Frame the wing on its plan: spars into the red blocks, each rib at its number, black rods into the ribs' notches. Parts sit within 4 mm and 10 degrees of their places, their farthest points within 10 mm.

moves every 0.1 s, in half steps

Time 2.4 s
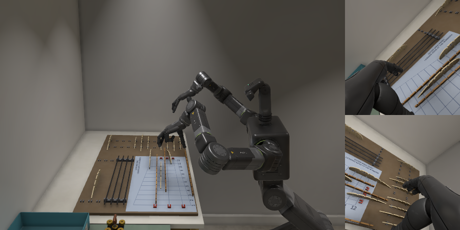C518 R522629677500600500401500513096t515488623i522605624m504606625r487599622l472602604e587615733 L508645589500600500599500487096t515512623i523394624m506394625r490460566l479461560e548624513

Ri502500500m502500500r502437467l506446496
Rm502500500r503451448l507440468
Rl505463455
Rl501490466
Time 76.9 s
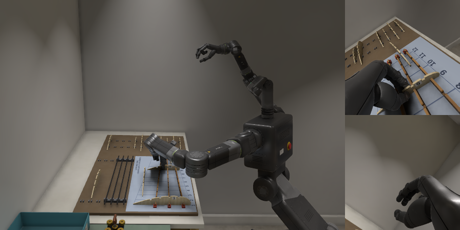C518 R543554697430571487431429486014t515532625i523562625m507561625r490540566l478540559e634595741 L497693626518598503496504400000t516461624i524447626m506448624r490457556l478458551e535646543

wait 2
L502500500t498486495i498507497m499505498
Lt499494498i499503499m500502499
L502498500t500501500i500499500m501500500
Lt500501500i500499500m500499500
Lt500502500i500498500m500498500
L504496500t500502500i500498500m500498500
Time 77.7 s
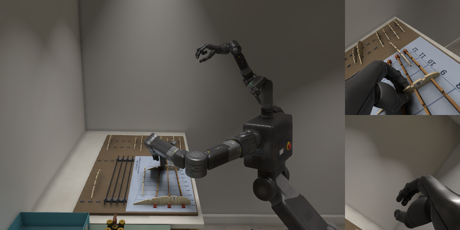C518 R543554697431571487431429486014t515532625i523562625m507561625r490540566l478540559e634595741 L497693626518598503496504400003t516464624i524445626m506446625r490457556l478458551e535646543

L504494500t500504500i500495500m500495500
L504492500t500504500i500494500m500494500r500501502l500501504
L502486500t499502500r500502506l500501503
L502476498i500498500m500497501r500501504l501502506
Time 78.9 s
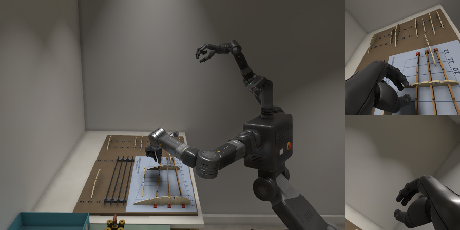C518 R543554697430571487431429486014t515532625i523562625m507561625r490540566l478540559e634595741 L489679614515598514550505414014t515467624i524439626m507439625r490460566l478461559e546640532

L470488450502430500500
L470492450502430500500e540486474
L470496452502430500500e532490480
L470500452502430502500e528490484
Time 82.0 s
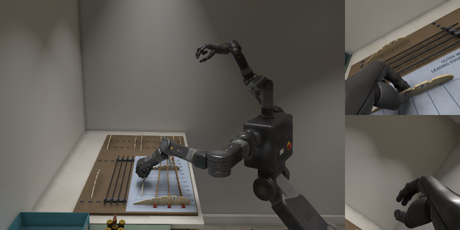C518 R543554697430571487431429486014t515532625i523562625m507561625r490540566l478540559e634595741 L473689592492597522599507507000t515463625i524449626m506446625r490460565l479461559e556635525

L502492500t503480492i498506496m500507496l501500497
L502484500t503479492i499507497m499509496r500500497
L502470502i498509496r500500497l501500498
L502458502t503481493r500500497l500500498
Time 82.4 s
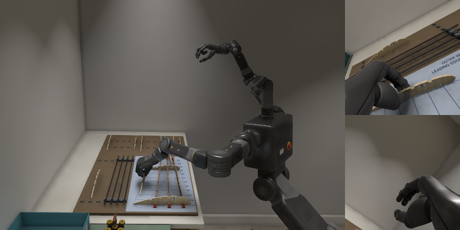C518 R543554697431571487431429486014t515532625i523562625m507561625r490540566l478540559e634595741 L473687592492597522599507507000t514460624i524448626m506446625r490460562l479461556e556635525

L502452502
L502456500r500500497l500500498
L502470500
L502484500r500499498l500499498
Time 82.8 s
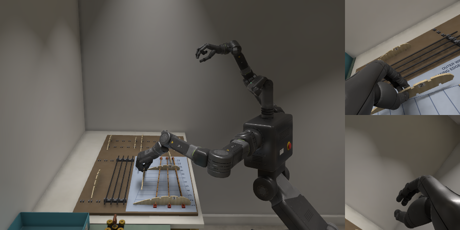C518 R543554697430571487431429486014t515532625i523562625m507561625r490540566l478540559e634595741 L474680592492597522599507507000t514461624i523447626m505446625r491460558l479460554e556635525

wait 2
Lr499499499l500499498
hold
L506494492500508502500
L512490482500520502500r500499499
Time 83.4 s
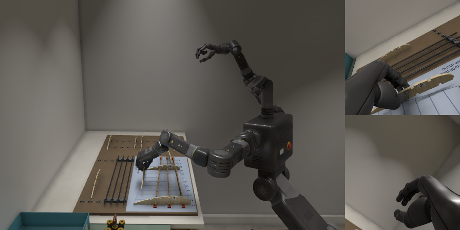C518 R543554697431571487431429486014t515532625i523562625m507561625r490540566l478540559e634595741 L474679592492597522600507506000t514461624i523447626m505446625r490459557l478459551e557635525

L522482466500534500500
L528478456498548500500e554488475
L533472444498558500500e558494475
L537472440500564502500e550506480
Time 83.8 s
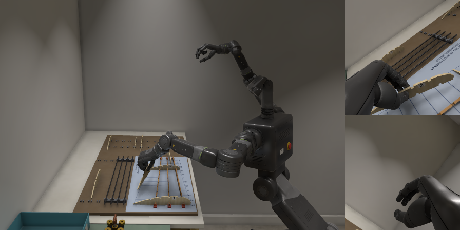C518 R543554697430571487431429486014t515532625i523562625m507561625r490540566l478540559e634595741 L477677586497597523598507483000t514460624i523447626m505446625r490458556l478459551e566632521

L539474440500568502500e538518484
L539482444500570502500e522522490
L541490444500572502500e512524494
L541498446500570502500e500524498
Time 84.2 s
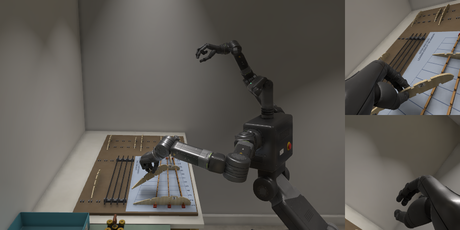C518 R543553697430571487431429486014t515532625i523562625m507561625r490540566l478540559e634595741 L485673574506597522582508444000t514460624i523447626m505446625r490458556l478459551e572635518

L543508446500570502500
L545516448500570500500
L545524446498570500500t502482493i498511495r500499500
L546526450498568500500
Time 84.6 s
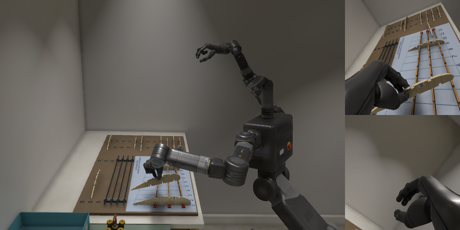C518 R543553697430571487431429486014t515532625i523562625m507561625r490540566l478540559e634595741 L493675563514597518549509414000t514460624i523447626m505446625r490458556l478459551e570639518

L540526456498560500500
L534526466500548500500
L522526480500530500500
L512526490500516500500
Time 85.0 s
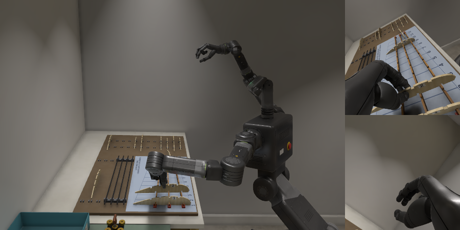C518 R543554697430571487431429486014t515532625i523562625m507561625r490540566l478540559e634595741 L500680555519597512515509402000t514461624i525448626m505446625r490457556l478459551e567640519

L506516496
hold
L502500502498500500500
hold
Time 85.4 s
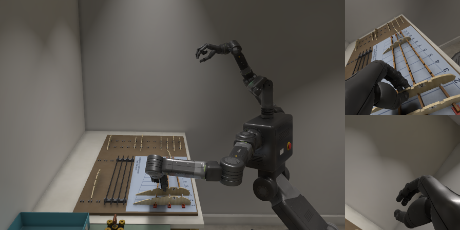C518 R543554697430571487431429486014t515532625i523562625m507561625r490540566l478540559e634595741 L501683554519597511511509401000t514461624i525448626m505446625r490457556l478459551e567640520

hold
L500498502500498500500
L502498502500496502500
L502500502498496504500
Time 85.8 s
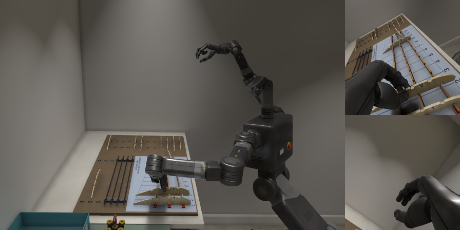C518 R543554697430571487431429486014t515532625i523562625m507561625r490540566l478540559e634595741 L501684554519598511512509401000t514461624i525448626m505446625r490457556l478459551e567640520

L502500502498496504500
L500502502498496504500
L502506502500496500500
L500510502
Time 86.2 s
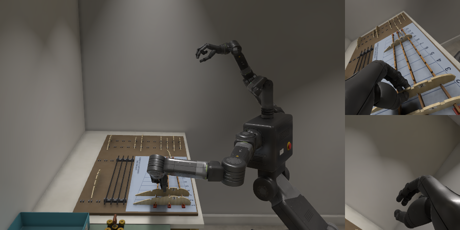C518 R543553697430571487431429486014t515532625i523562625m507561625r490540566l478540559e634595741 L501684554517598510514508401000t514461624i525448626m505446625r490457556l478459551e569640519

L500510502500498498500
L500510502500500496500
L498512500
L498514500
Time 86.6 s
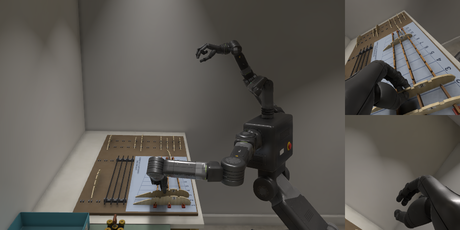C518 R543553697430571487431429486014t515532625i523562625m507561625r490540566l478540559e634595741 L501686554518598511515508402000t514461624i525448626m505446625r490457556l478459551e568640519

L500514500
L502516500498500502500i496511495
L504516500498500504500
L504516500498500504500
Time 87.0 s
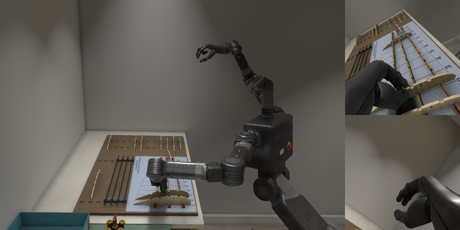C518 R543553697430571487431429486014t515532625i523562625m507561625r490540566l478540559e634595741 L501688554518598511515508401000t514460624i523448625m505446625r490457556l478459551e568640519

L500496502500500500500
L500494500500500500500
L498492502
hold
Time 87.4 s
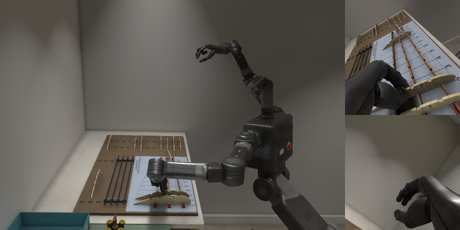C518 R543554696431571487431429486014t515532625i523562625m507561625r490540566l478540559e634595741 L501688554517598511515508401000t514461624i523448625m505446625r490457556l478459551e569640519

hold
hold
L502498502t503477490i497513494m500511494
L502500500498500502500t505467483i496518491m500516491
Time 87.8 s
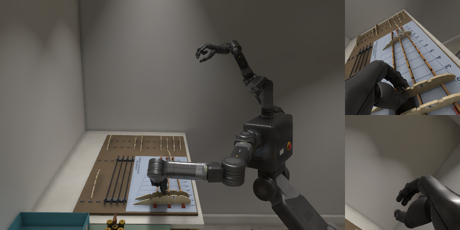C518 R543553697430571487431429486014t515532625i523562625m507561625r490540566l478540559e634595741 L501688554517598511515508401000t514460624i523448625m505446625r490457556l478459551e569640519

L502502500496500502500t505466482i496519491m499517491
L502504500496498504500t505466482i496519491m500517490
L502508502498498504500
L504510500500500504500
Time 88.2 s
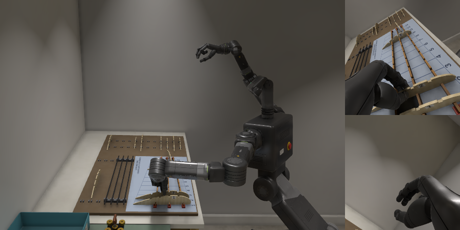C518 R543553697430571487431429486014t515532625i523562625m507561625r490540566l478540559e634595741 L501689554515598509516507401000t514460624i523448625m505446625r490457556l478459551e570640519

L502512500500500504500
L502516500
L500516500
L500510500
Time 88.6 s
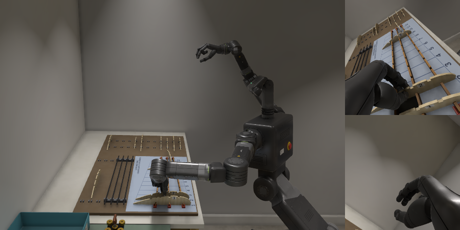C518 R543553697430571487431429486014t515532625i523562625m507561625r490540566l478540559e634595741 L501690554513599510515508401000t513460624i523448625m505446625r490457556l478459551e571640518

L500504500
L500502500
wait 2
L502500500t503480492i498511495m500510495
Lt500498500i500501500m500501500
